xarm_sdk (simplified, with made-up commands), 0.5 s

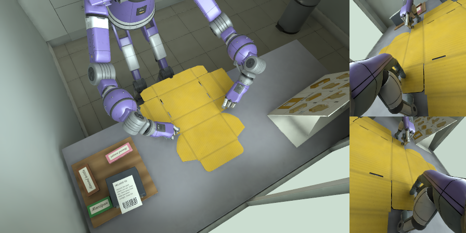R 617 -167 -2, 4 8 -100, 42 90 8, 26, tips 17 18 107, 16 75 107, 6 43 74, -10 40 66. L 615 167 -2, 3 -8 -100, -42 90 -8, 26, tips 16 -18 106, 16 -76 108, 6 -44 74, -10 -40 66. Base. Camera 920 -320 935, -35 22 -91, 48 88 3
right.set_servo_cartesian([617.0, -167.4, -1.5, 175.1, 0.0, 155.1])
right.set_gripper_position(233)
right.move_thumb(17.3, 17.9, 106.8)
right.move_index(16.4, 75.2, 107.4)
right.move_middle(6.4, 43.4, 74.3)
right.move_ring(-9.9, 40.3, 65.8)
left.set_servo_cartesian([615.1, 167.5, -2.0, -175.2, -0.2, -154.8])
left.set_gripper_position(232)
left.move_thumb(15.5, -18.4, 106.3)
left.move_index(16.2, -75.7, 107.6)
left.move_middle(6.2, -43.5, 73.9)
left.move_ring(-9.9, -40.2, 66.2)
base.move(0.0, 0.0, 0.0)

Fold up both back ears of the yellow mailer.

right.set_servo_cartesian([617.1, -159.9, -1.6, 175.0, 0.0, 155.2])
right.set_gripper_position(225)
right.move_thumb(16.2, 18.9, 106.8)
right.move_index(15.8, 75.3, 107.7)
right.move_middle(6.4, 43.3, 74.0)
right.move_ring(-9.9, 40.2, 65.2)
left.set_servo_cartesian([614.8, 157.5, -1.9, -175.1, -0.2, -154.8])
left.set_gripper_position(235)
left.move_thumb(16.5, -18.4, 106.3)
left.move_index(16.2, -75.8, 107.7)
left.move_middle(6.2, -43.5, 73.8)
left.move_ring(-9.9, -40.5, 65.7)
base.move(0.0, -0.1, 0.0)
